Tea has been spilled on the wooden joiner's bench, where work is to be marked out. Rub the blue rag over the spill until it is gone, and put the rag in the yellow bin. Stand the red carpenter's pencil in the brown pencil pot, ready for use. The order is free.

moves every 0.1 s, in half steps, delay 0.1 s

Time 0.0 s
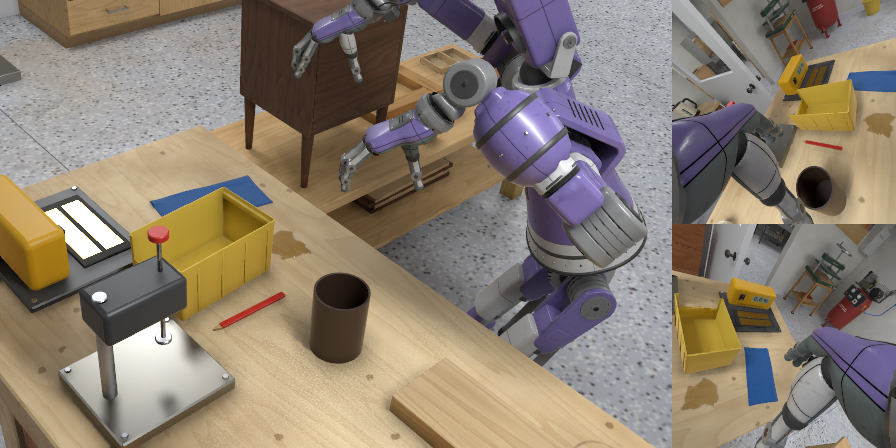C537 R516677611500600500400500503096t515488623i521606624m504606625r487607622e557651682 L539679524500600500600500497096t515512623i521394624m504394625r487393622e618668488

hold
Lm500502500
Li498500500m500519499r500511501
Li496500500m500544485r500542494
Li495500500m502556462r502564467
Lm502542456r503552448
Li498500500m502519468r503525455
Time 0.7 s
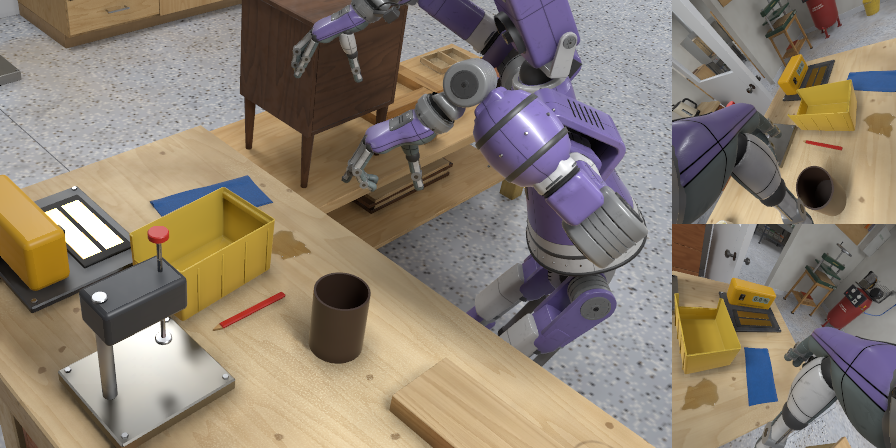C537 R516677611500600500400500503096t515488623i521606624m504606625r487607622e557651682 L539679524500600500600500497073t515512623i516395624m505452592r489456592e618668488

Lr501504475
Lm500501493
Li500501500m500500495r500499496
L496514504500504500500t500494501i499506501
L490536507500510500500t500489501i499511501
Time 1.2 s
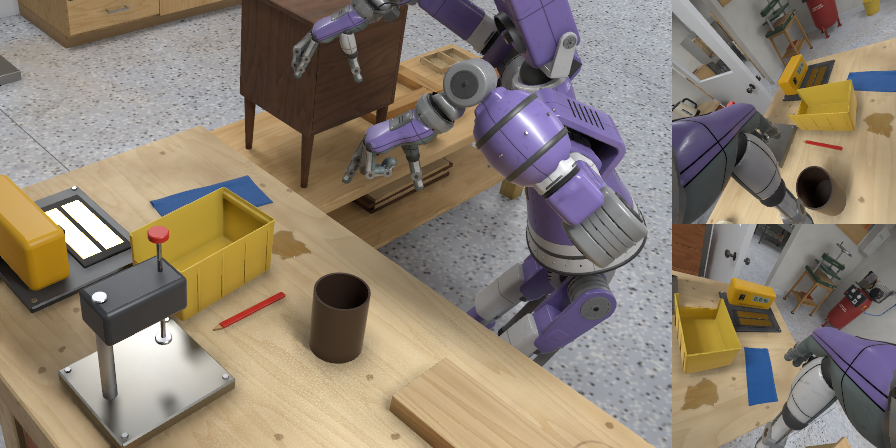C537 R516677611500600500400500503096t515488623i521606624m504606625r487607622e557651682 L539679524500600500600500496069t515511623i515397624m506456575r490460567e618669488

L479564511500518500500t500488501i500514499
L473586515500522500500t500489499i500514493
L467600518500526500500t500489494i500513486
L465604520500530500500t500487486i501511485
L461594518500528500500t500489484i501510489
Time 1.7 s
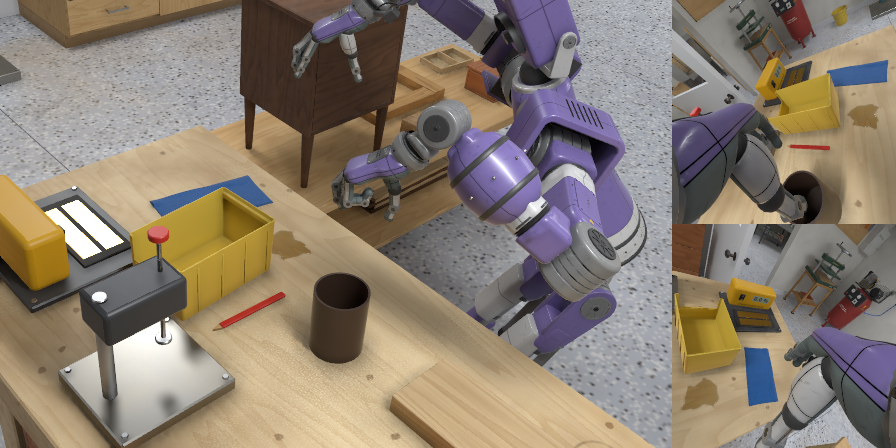C537 R516677611500600500400500503096t515488623i521606624m504606625r487607622e557651682 L531702528500600500597500475037t516491619i515420612m506456574r490459566e611688487

L459576510500524500500t501491488i502510496e512452499
L458562504500520500500t501490494i501508499e516384503
L454552500500520502500t501490498e491384514
L442546499500520502500t500498499i500504499r500500499e459414522
L434542497502520502500t500495498i501509497m500500497r500500497
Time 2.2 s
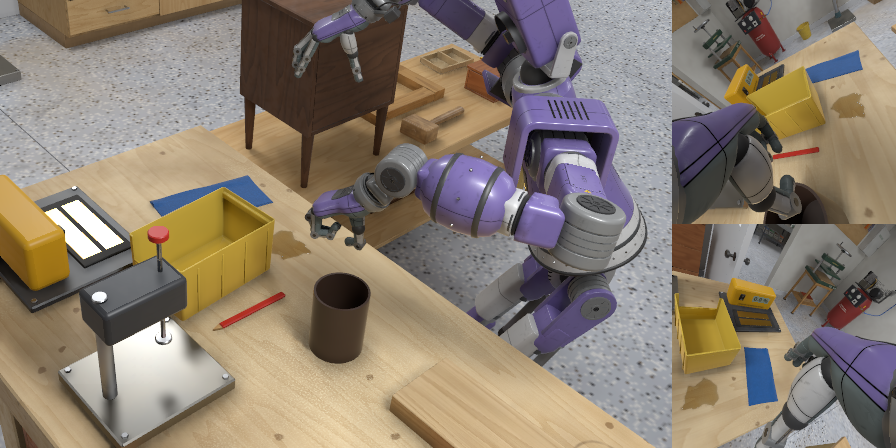C537 R516677611500600500400500503096t515488623i521606624m504606625r487607622e557651682 L520719529501600499590499456018t517477607i517431608m506456574r490459566e609667489

L422540492502522502500t500500499i500501500m501500500r500501500
L409532487500524502500t501498500i500498501m500500501
L397532485500524502500r500500502
L393534482500524502500
L395544483502524502500
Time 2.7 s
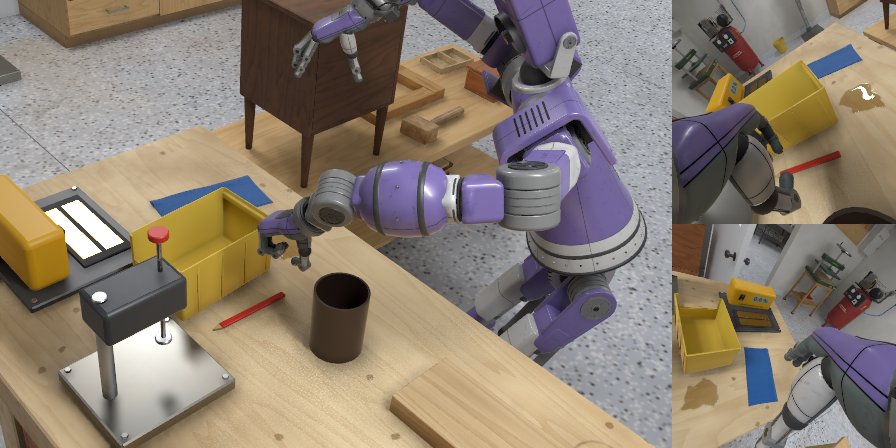C537 R516677611500600500400500503096t515488623i521606624m504606625r487607622e557651682 L496729525501600499578499438016t517475606i517432608m506457574r490460566e584664499

L403560487502522502500
L420576494502518502500
L440586499500514502500
L458582500500510502500
L476564501
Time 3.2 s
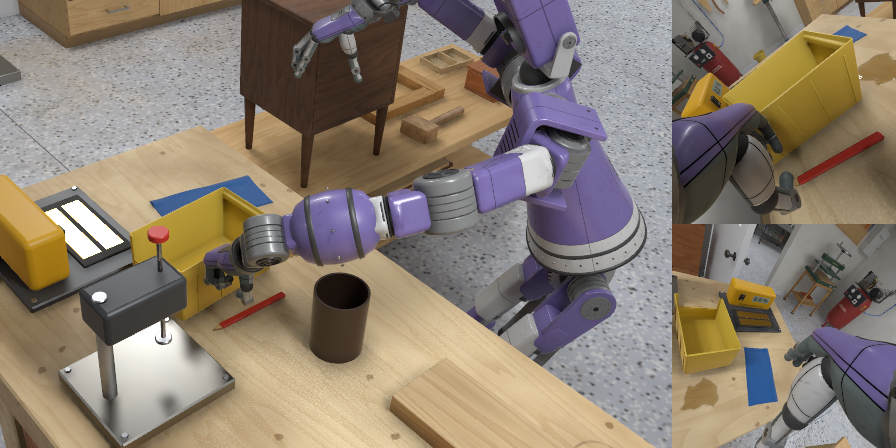C537 R516677611500600500400500503096t515488623i521606624m504606625r487607622e557651682 L477749523501600500567499426016t517475606i517431608m506456574r490460566e561683515

L490538501
L496516502
hold
hold
L500500502
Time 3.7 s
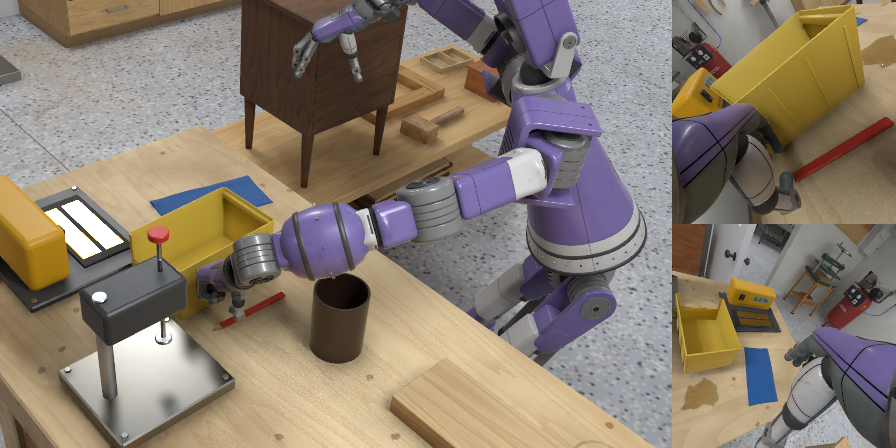C537 R516677611500600500400500503096t515488623i521606624m504606625r487607622e557651682 L476754523500600500567500426016t517475606i517431608m506456574r490460566e559687518

hold
L500500500i499500499
L500504500500498500500t500499500i500502499
L502512500500490500500t500496499i501504498m500500498r500500498
L504522500500482500500t500499500i500501500m500500499r500500499
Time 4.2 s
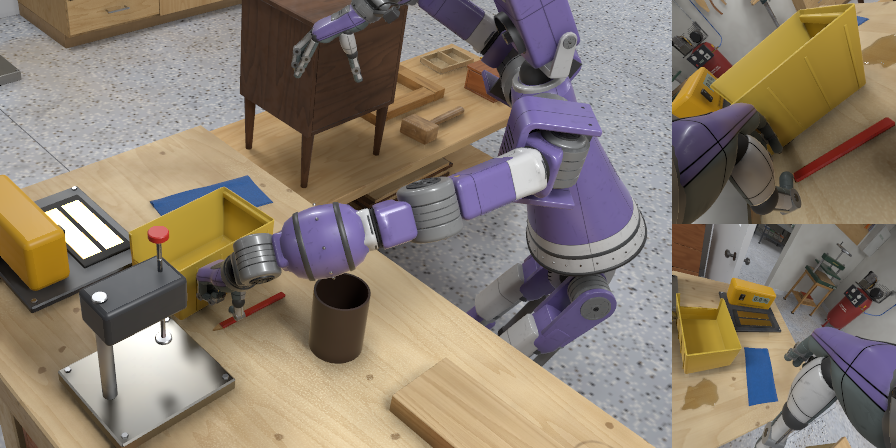C537 R516677611500600500400500503096t515488623i521606624m504606625r487607622e557651682 L476755523500600500570500428014t517474606i517433607m506457574r490460566e560687516

L504530500500476500500t500496499i500503499m500500498r500500498
L506530502500476500500t500500501i500499501m500500501r500500501
L504528502500480500500i500499501
L502524500500488500500
L502524500500494500500
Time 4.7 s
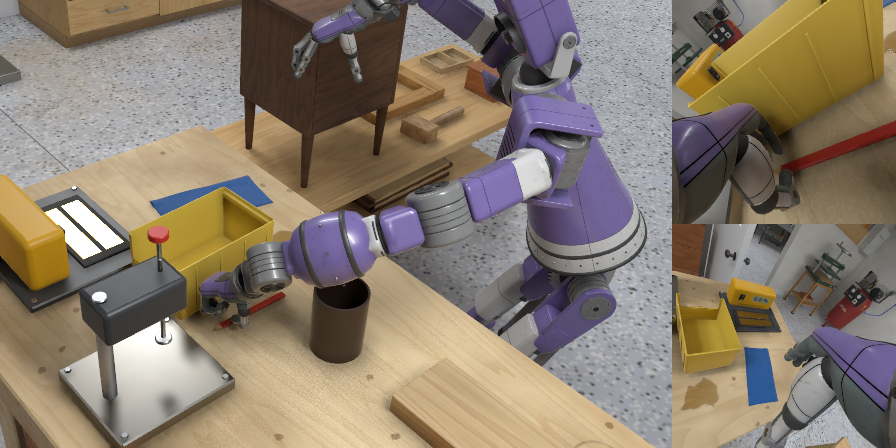C537 R516677611500600500400500503096t515488623i521606624m504606625r487607622e557651682 L477762523500600500581500442013t517473607i518433608m506457574r490460566e562686513

L500522500
L500520500
L500516500
hold
hold
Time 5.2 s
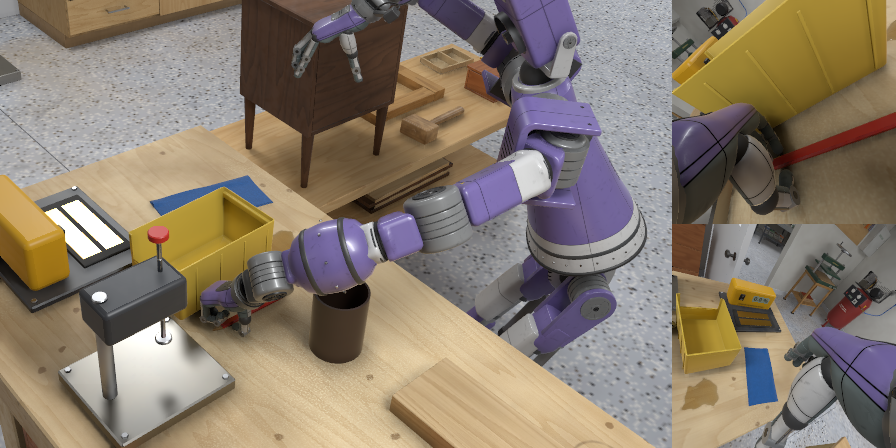C537 R516677611500600500400500503096t515488623i521606624m504606625r487607622e557651682 L477766523500600500582500443013t517473606i518433607m506457574r490460566e562689514

Lt500501500
hold
Lt500495500i500504501
L500502500t500495500
Li500504501
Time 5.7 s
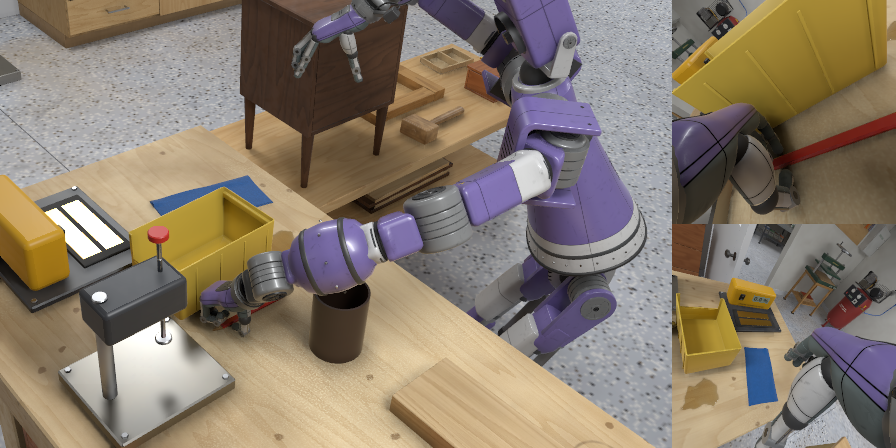C537 R516677611500600500400500503096t515488623i521606624m504606625r487607622e557651682 L477766524500600500582500443009t517470606i518436607m506457574r490460566e562689514

Li500505500
Lt500499500
Lt500499500i501505500
Lt500498500i500504500
Li500500501
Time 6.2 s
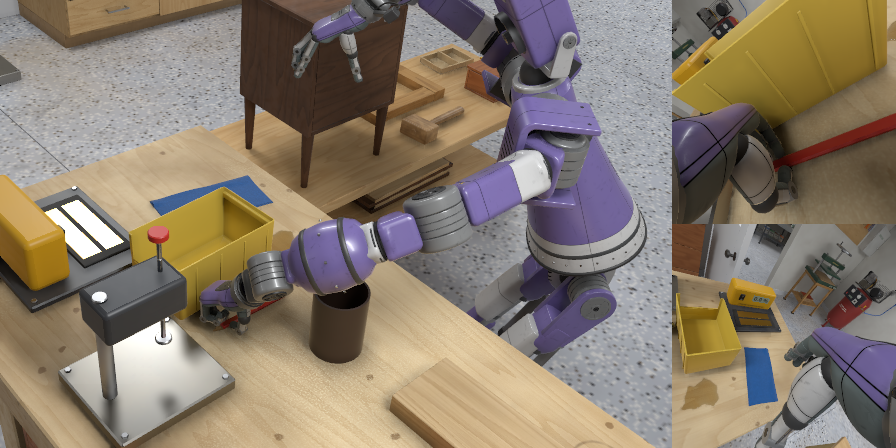C537 R516677611500600500400500503096t515488623i521606624m504606625r487607622e557651682 L477766524500600500582500443004t517468606i518440608m506457574r490460566e562689514

Lt500499499i500501499r500500499
Lt501497498i501503498m500500497r500500497
hold
Li500504499m500500497r500500497
Li500504499m500500497r500500497
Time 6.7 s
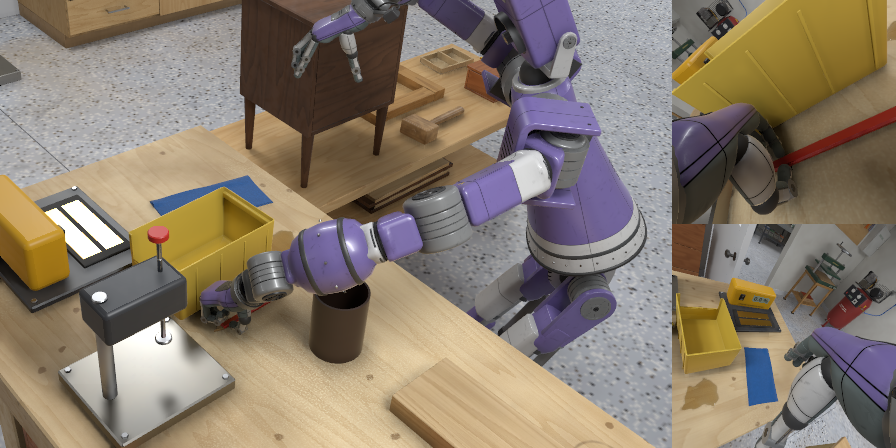C537 R516677611500600500400500503096t515488623i521606624m504606625r487607622e557651682 L477766524500600500582500443003t518466605i518440607m506457571r490460563e562689514

Lm500500497
Lm500500497r500500497
L502496498t500495499i501506498m500500497r500500497
L502486498t500494498i502507497m500500497
L500472500500500502500t500493497m500500497r500499498
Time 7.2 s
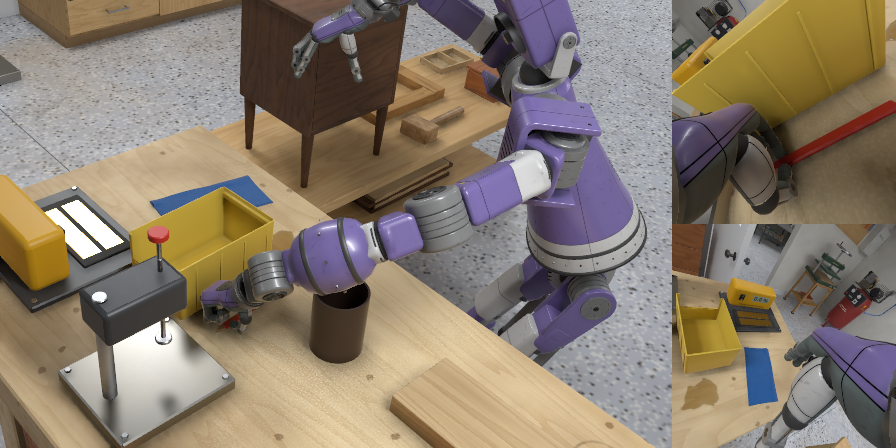C537 R516677611500600500400500503096t515488623i521606624m504606625r487607622e557651682 L477765523500600500582500443002t518466606i518441608m506456566r490459559e562688513

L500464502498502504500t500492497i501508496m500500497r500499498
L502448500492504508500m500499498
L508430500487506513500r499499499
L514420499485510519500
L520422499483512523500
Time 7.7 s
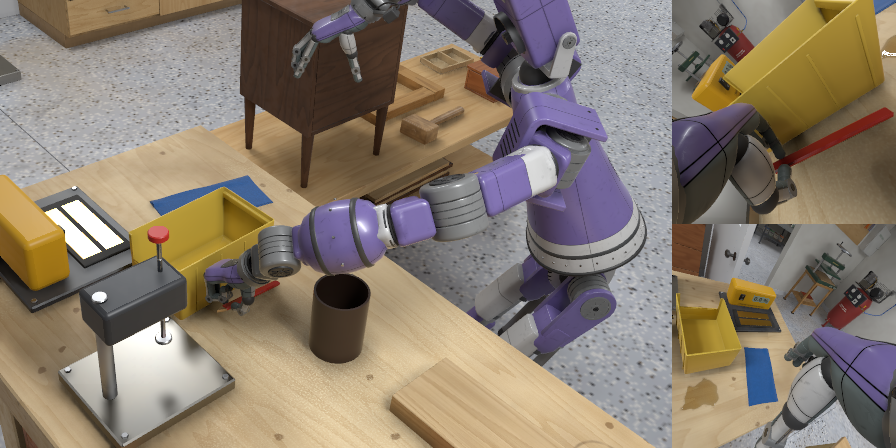C537 R516677611500600500400500503096t515488623i521606624m504606625r487607622e557651682 L478749523489599492579503438002t518466606i518441608m506456563r490458557e569675507

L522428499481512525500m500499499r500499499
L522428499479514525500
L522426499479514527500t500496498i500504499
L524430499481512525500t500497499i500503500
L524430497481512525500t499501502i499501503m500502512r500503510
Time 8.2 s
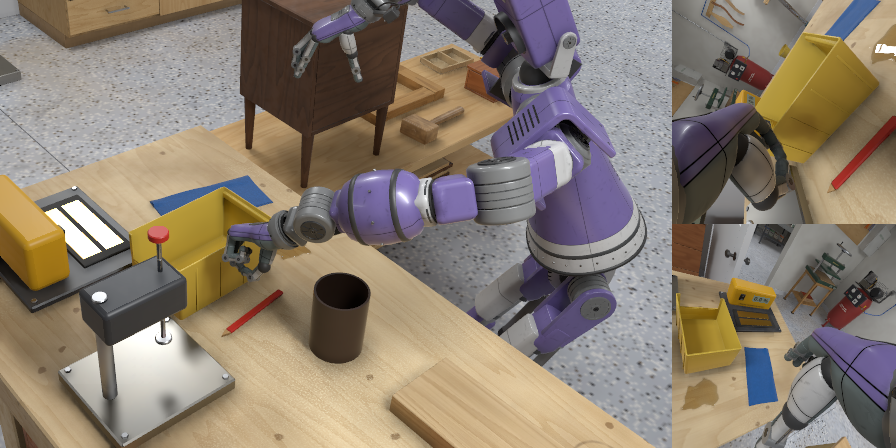C537 R516677611500600500400500503096t515488623i521606624m504606625r487607622e557651682 L483730522464590477569509429000t518460604i519448605m506455562r490457556e583662500

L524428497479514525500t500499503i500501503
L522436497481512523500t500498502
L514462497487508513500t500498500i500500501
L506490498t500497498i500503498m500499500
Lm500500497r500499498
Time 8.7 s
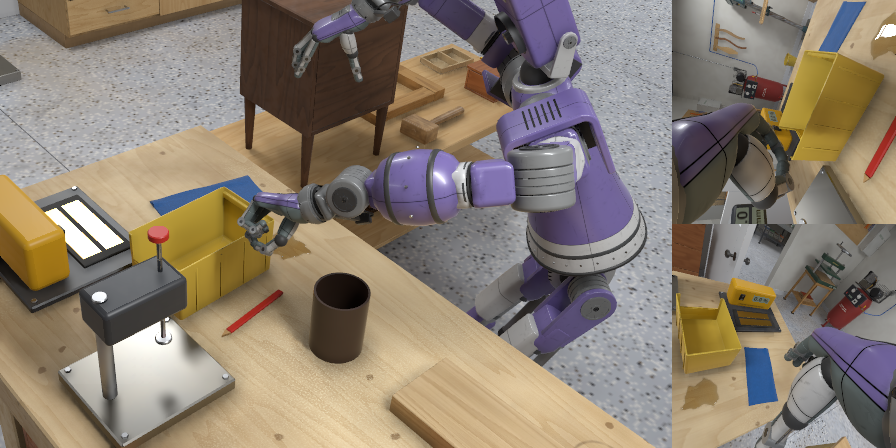C537 R516677611500600500400500503096t515488623i521606624m504606625r487607622e557651682 L487717521448580469561509422000t518460607i519448609m506457574r490460566e593655498

Lr501500497
Lm500500497
L498504498502500498500t500499499m500500498r500500498
L488512495506496492500t500504500i499496500m499500500r500500501
L477526489511494485500t500510500i499487500m500500502r500500503
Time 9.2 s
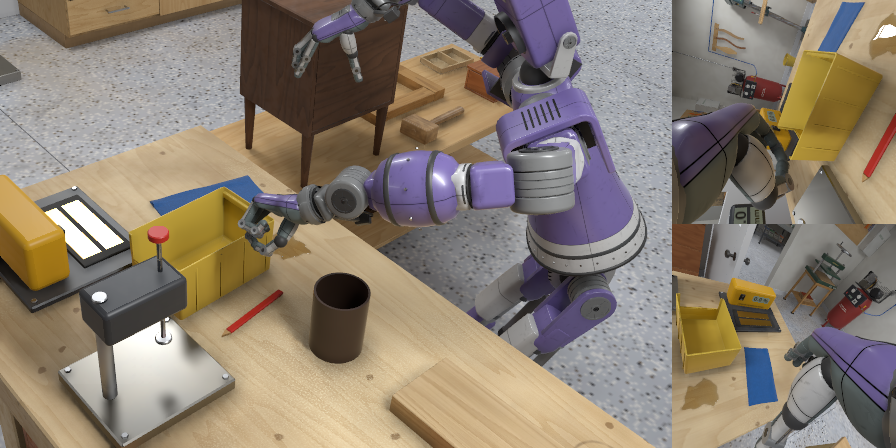C537 R516677611500600500400500503096t515488623i521606624m504606625r487607622e557651682 L487718521451582470563509423000t517461606i519448608m506457570r490460562e592657498

L469538486515492479500t500513501i498484500m500501503
L469550486519488475500t500511501m500500502r500500502
L470558490521488473500t500507501i499494500m500500502
L476564495521488473500t500503500
L482570499521488473500t500501499
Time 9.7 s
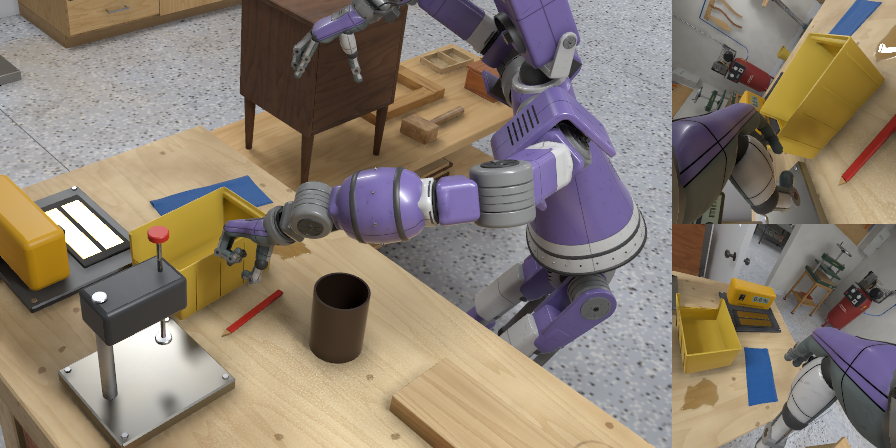C537 R516677611500600500400500503096t515488623i521606624m504606625r487607622e557651682 L480732518474595482571506430015t517474607i517432608m506457574r490460566e578667502

L490576501522488471500
L496580506521488473500
L502574508519488477500
L504558508515492483500
L504538506509494488500
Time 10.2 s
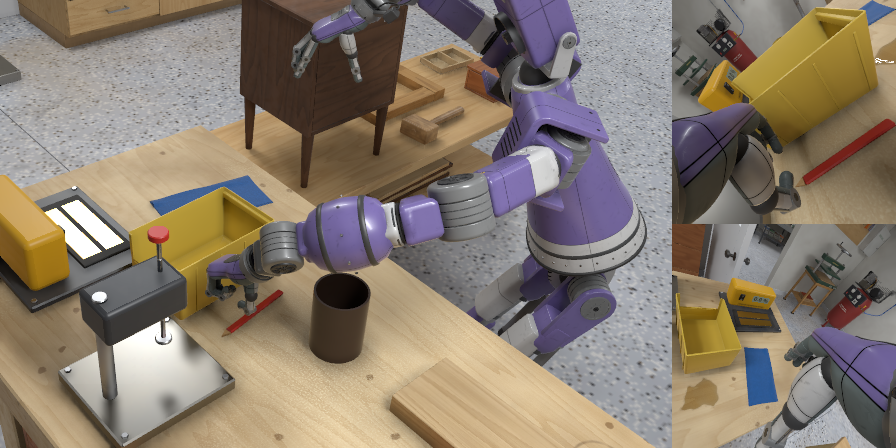C537 R516677611500600500400500503096t515488623i521606624m504606625r487607622e557651682 L480751521497600498579501439015t517474606i517432608m506457574r490460566e568679508

L502518504504498494500
hold
L500500500
hold
L502506498
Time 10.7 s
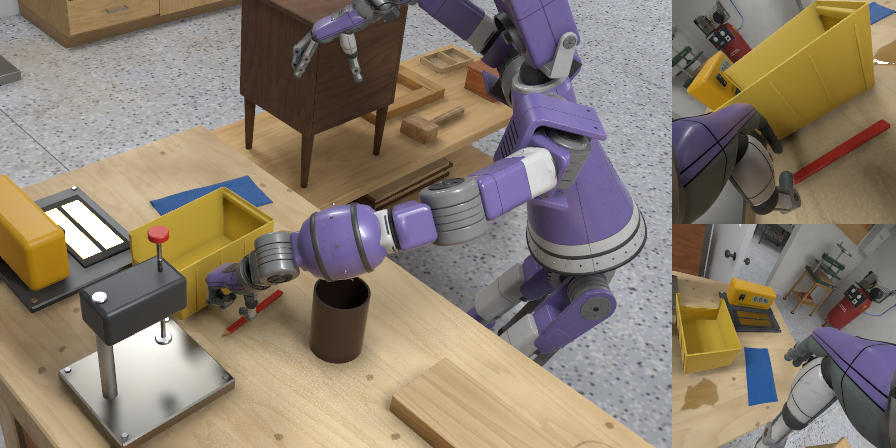C537 R516677611500600500400500503096t515488623i521606624m504606625r487607622e557651682 L480754521500600500579500439015t517474606i517432608m506457574r490460566e566681509

L502524498
L500540500
L500542500
L500536498
L502528498
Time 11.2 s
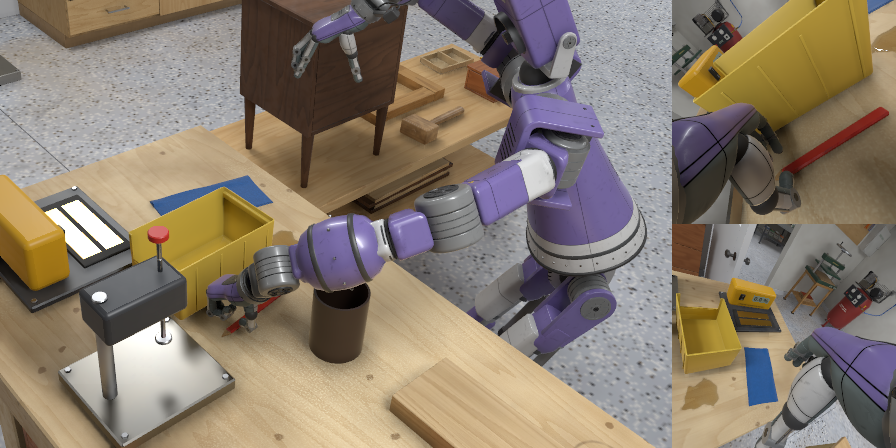C537 R516677611500600500400500503096t515488623i521606624m504606625r487607622e557651682 L480762521500600500579500439015t517474606i517432608m506457574r490460566e565686510

L500522500
L500520500
L500518500
hold
hold
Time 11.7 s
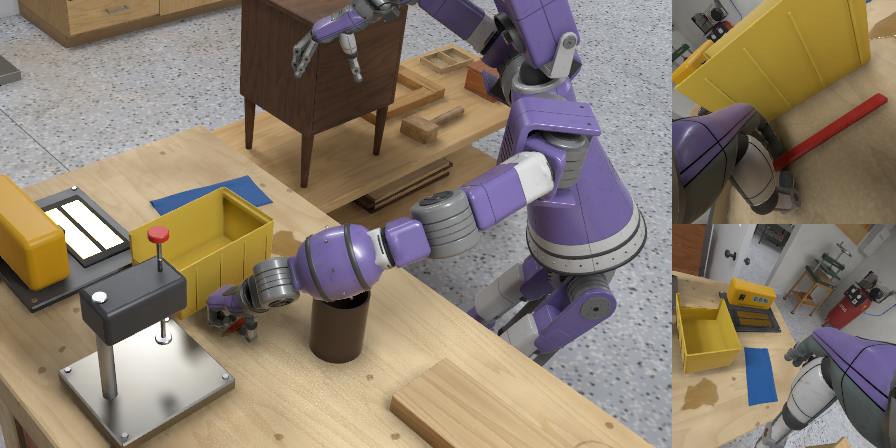C537 R516677611500600500400500503096t515488623i521606624m504606625r487607622e557651682 L480766521500600500579500439015t517474606i517432607m506457574r490460566e565689511

Li500499501
hold
Lt500496501i500503501
Li500504501
L500502500t500496500
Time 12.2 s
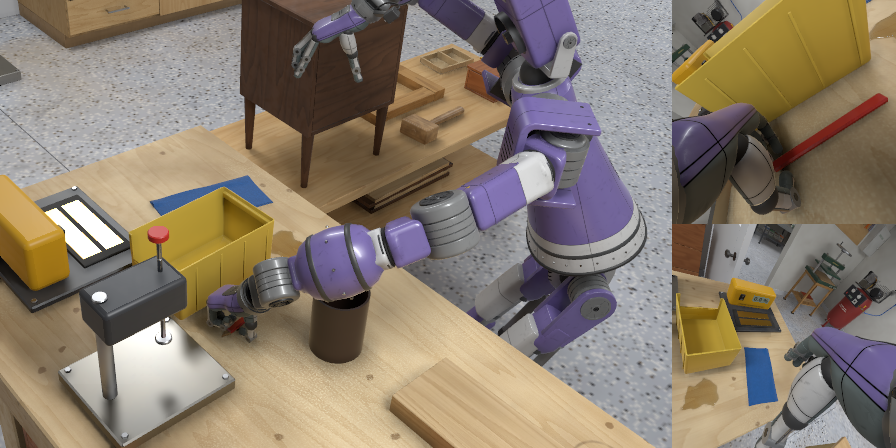C537 R516677611500600500400500503096t515488623i521606624m504606625r487607622e557651682 L480766521500600500579500439012t517472607i517434607m506457574r490460566e565689511

Lt500497500i500505500
Li500505500
Lt500498500
Lt500498500i500504500
Lt500497500i500505500
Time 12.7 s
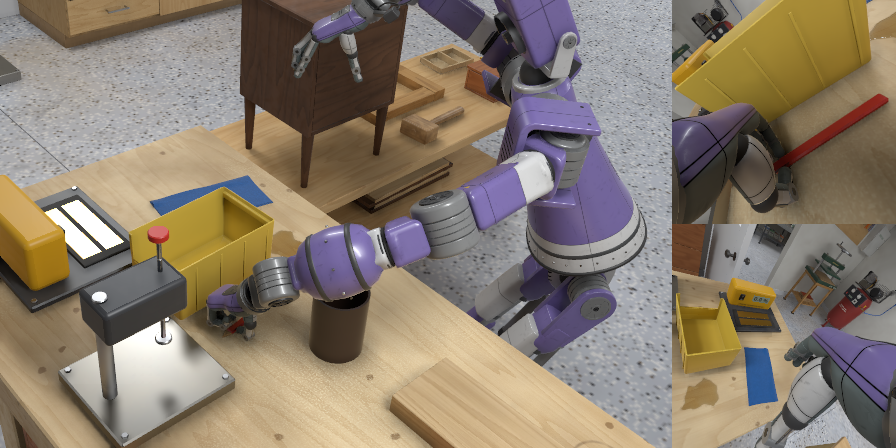C537 R516677611500600500400500503096t515488623i521606624m504606625r487607622e557651682 L480766521500600500579500439005t517469606i518440607m506457574r490460566e565689511

Lt500497500
Lt500500499i500501500
Lt500498498i500502498m500500499r500500499
Lt501497498m500500497r500500497
Lt501496499i501503499
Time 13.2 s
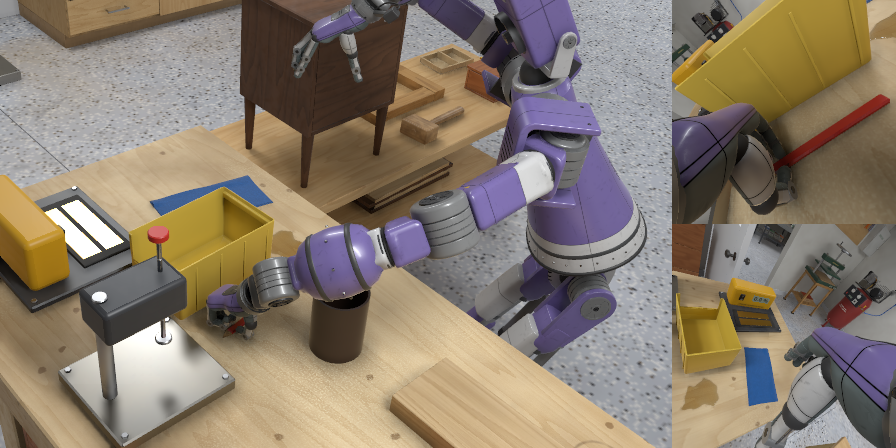C537 R516677611500600500400500503096t515488623i521606624m504606625r487607622e557651682 L480766521500600500579500439003t517467606i518441607m506457573r490460565e565689511

Lm500500497r500500497
Li501504499m500500497r500500497
L502498500t500495498i501506498m500500497
L502488500t500493497i501507497m500500497r500500497
L500472500498502502500m500500497r500499497
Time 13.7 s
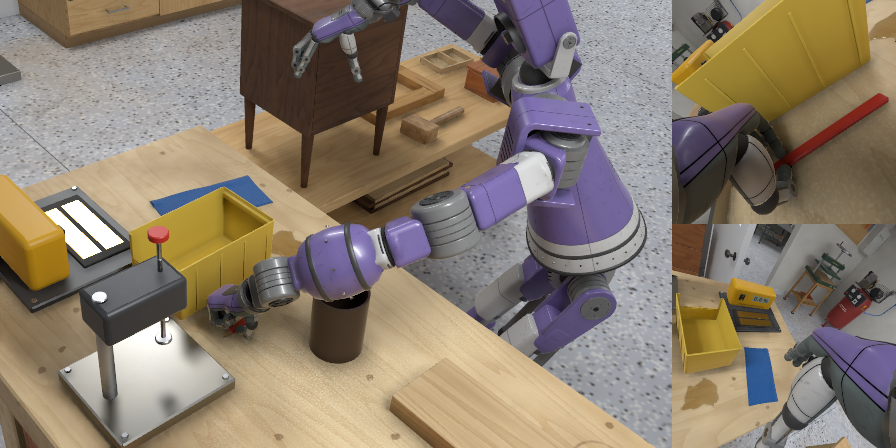C537 R516677611500600500400500503096t515488623i521606624m504606625r487607622e557651682 L481765521500600500579500439002t518467606i519442608m506457568r490460560e565688510

L500458500496502504500t501492496i501508496m500500497
L504444500494504508500m500500497r500499498
L510426501487508515500r500499498e537438472
L516416499483510523500m500499498e550428467
L520416499481512527500
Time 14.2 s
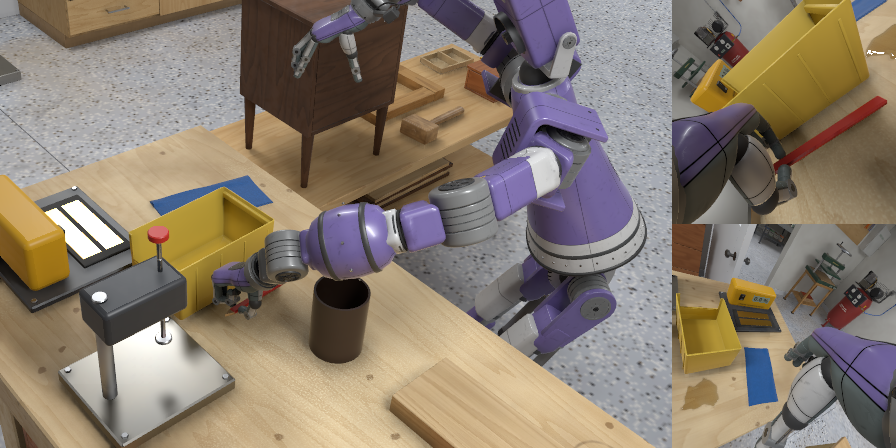C537 R516677611500600500400500503096t515488623i521606624m504606625r487607622e557651682 L482749520488599491576503435002t518467606i518442608m506456564r490458556e573675504

L522418499479514527500r499499499
L524422499479514527500
L524420499478514529500
L524422499478512529500
L524422499479512527500
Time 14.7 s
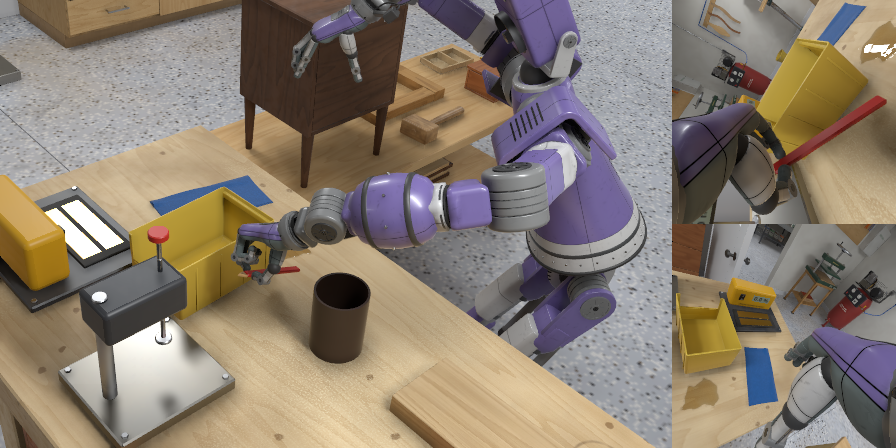C537 R516677611500600500400500503096t515488623i521606624m504606625r487607622e557651682 L487727520461589475566508425003t518467606i518442608m506456563r489457556e589662497

L526424497479514527500e559468487
L530428496476514529500e563474487
L536436492476512529500e569492482
L543442490479512527500e575512476
L547448490479512527500e575514480
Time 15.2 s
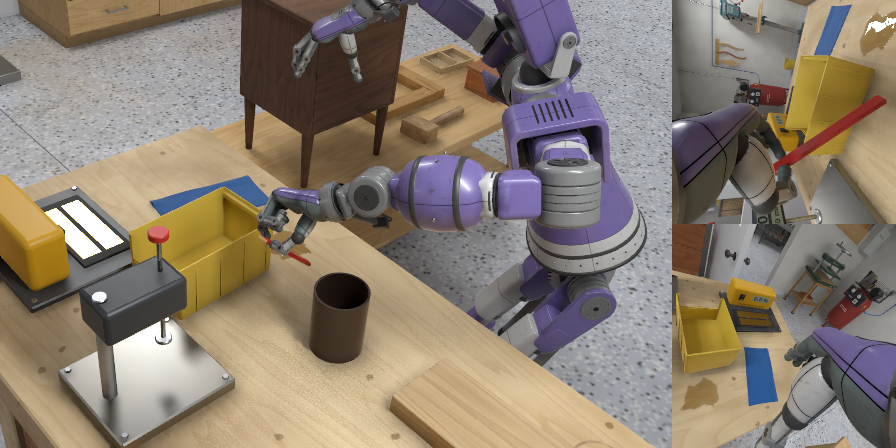C537 R516677611500600500400500503096t515488623i521606624m504606625r487607622e557651682 L495708518436569465554508416003t518467606i518442608m506456563r489457556e607659492

L553454491479512527500e579500490
L559460487479512527500e582482500
L567466483479512527500
L571468482479512527500
L565476481481510523500
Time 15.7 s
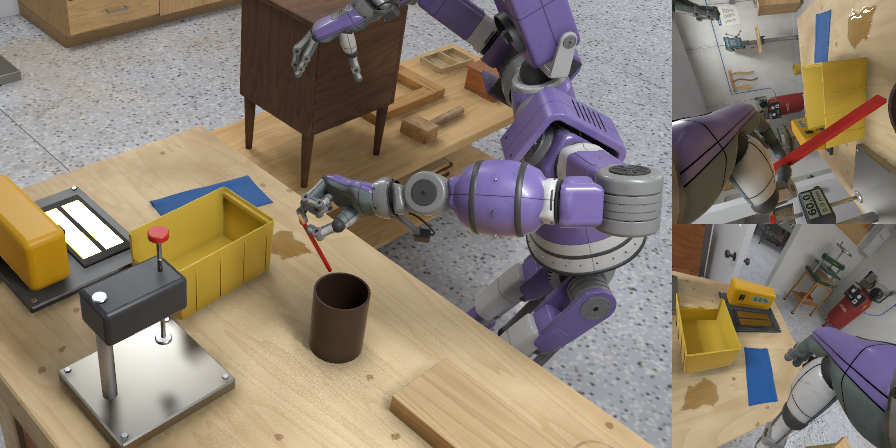C537 R516677611500600500400500503096t515488623i521606624m504606625r487607622e557651682 L511697515417542463542503409003t518467606i518442608m506456563r489457556e629658492

L551482485485508519500
L533490490489504511500
L514496495
L504498496498500502500
hold
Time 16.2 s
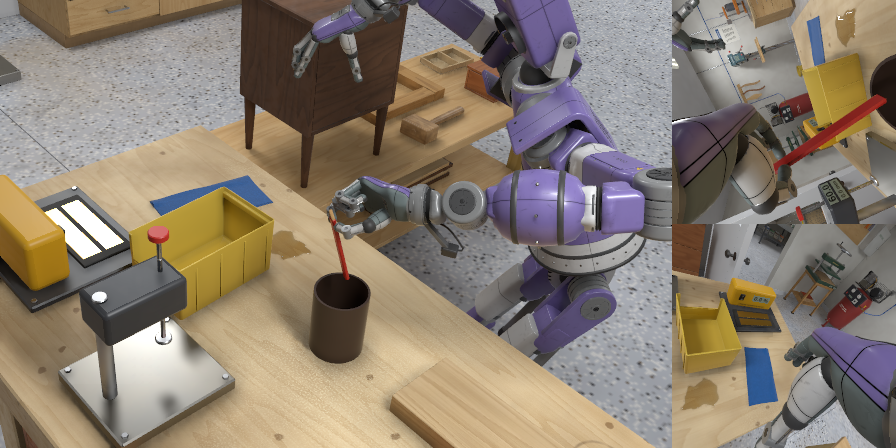C537 R516677611500600500400500503096t515488623i521606624m504606625r487607622e557651682 L519694513412531464538500407003t518467606i518442608m506456563r489457556e640659493

hold
L500518500
L502538500
L506558498
L508570498
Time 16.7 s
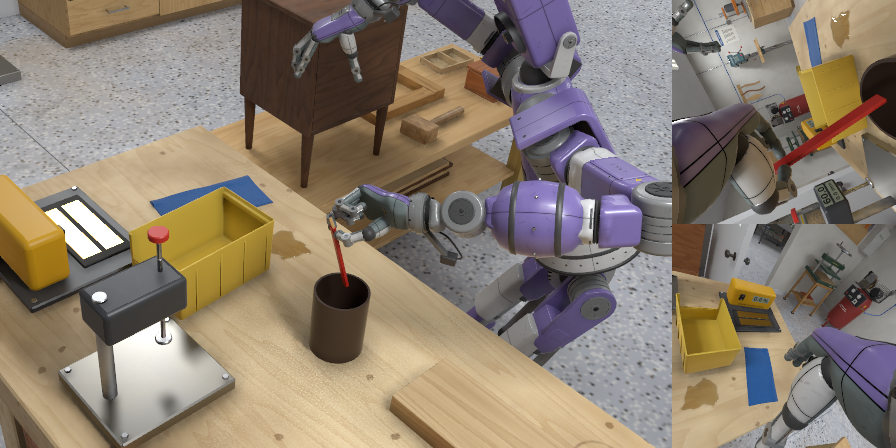C537 R516677611500600500400500503096t515488623i521606624m504606625r487607622e557651682 L519701512412531464538500407003t518467606i518442608m506456563r489457556e640668490

L506578502
L506578502
L506568500
L504558500
L502548502t500493497i502509495m500499499
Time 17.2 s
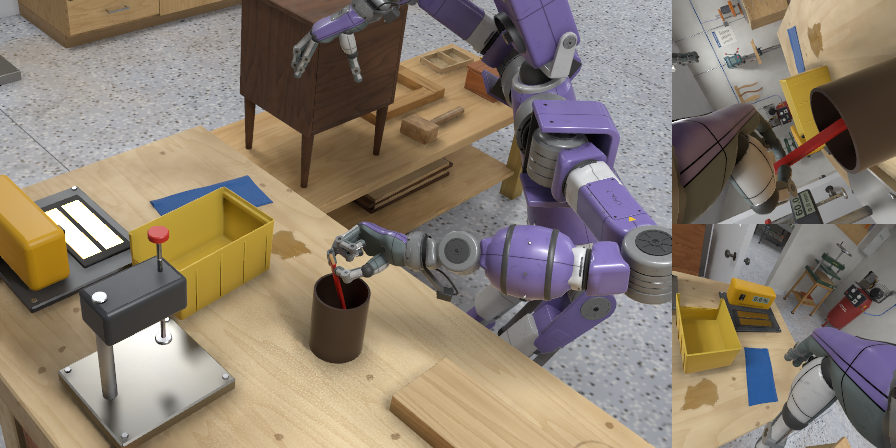C537 R516677611500600500400500503096t515488623i521606624m504606625r487607622e557651682 L521720512412530464538500407003t518467606i518442608m506456563r489457556e641687489

L502542502
L502538500
L500532500
L500518500
hold
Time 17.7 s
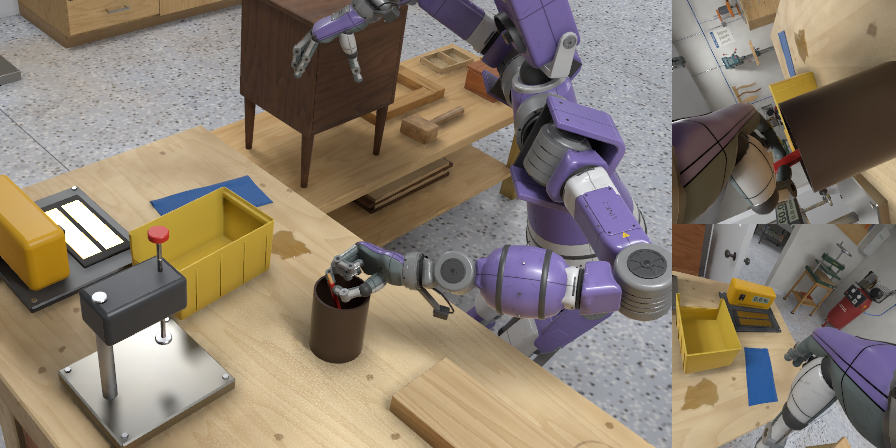C537 R516677611500600500400500503096t515488623i521606624m504606625r487607622e557651682 L521728513412530464538500407003t518467606i519442608m506455563r489457556e641694489

hold
hold
Lt500496499i500504498
L500498500t500500499i500501500
Lt500501500i500499500
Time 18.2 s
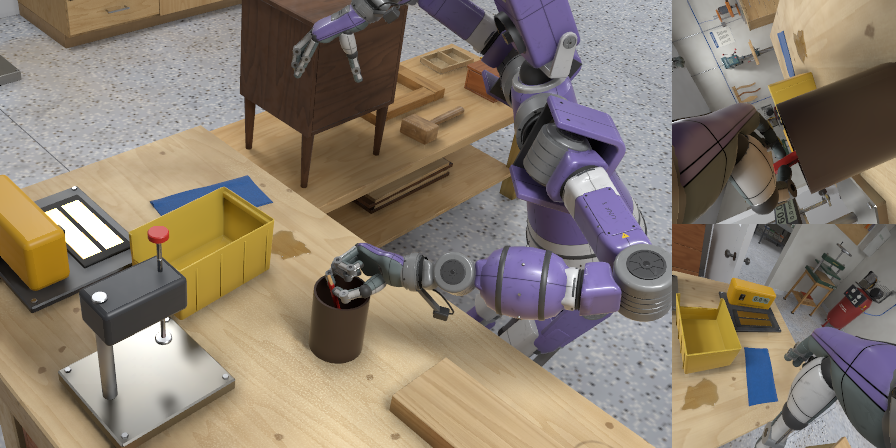C537 R516677611500600500400500503096t515488623i521606624m504606625r487607622e557651682 L521728513412531464538500407003t517467607i519442608m506455563r489457556e641694489

L500498500t500502500i500498500
L500498500t500503501i500497500
Lt500503500i500497500
Lt500508501i499491500m500501504r500501504
Lt499511499i498487499m500502507r500501505
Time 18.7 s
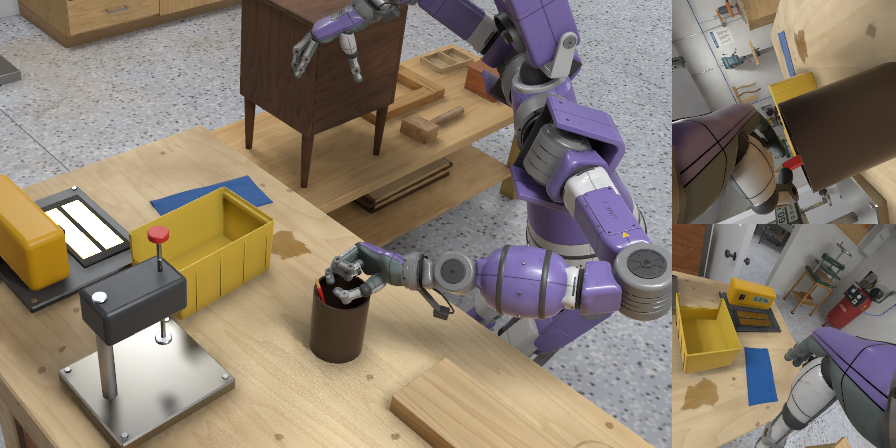C537 R516677611500600500400500503096t515488623i521606624m504606625r487607622e557651682 L521728513412531464538500407011t517472607i519437608m506455563r489457556e641694489

Lt499509500i498488499m500501508r501501505
Lt499506500m500501507r501501505
Lt499502500m500500505r500501505
R498502500t500502501i500498501m500497500r500497500 L500496500t500502500i500498500r500501504
R482516503t500508501i500492501m500492500r500492500 L506478502t499507505i499493506r500501503
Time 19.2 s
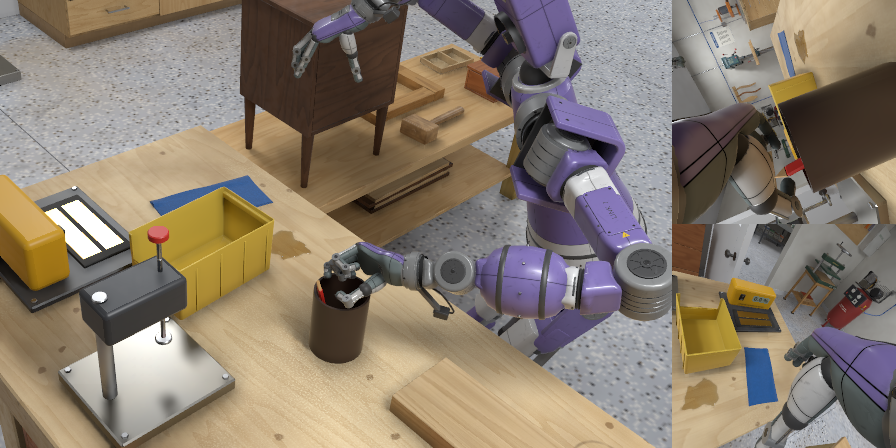C537 R516677611500600500400500503096t515488623i521605624m504606625r487606622e557651682 L521727513412531464538500407026t516482607i517425607m506457573r490459565e641693489

R464534506500498500500t500511501i500489501m500488500r500488500 L514456503t499508507i499493507
R441552509t500507500i500494500m500495500r500495500 L520440493i499494506
R427566510500498500500t500505500i500496500m500495500r500495500 L523430477
R427566508500496500500t500504501i500498500m500498500 L522440457
R432562507t500511501i500494501m500496500 L521450439
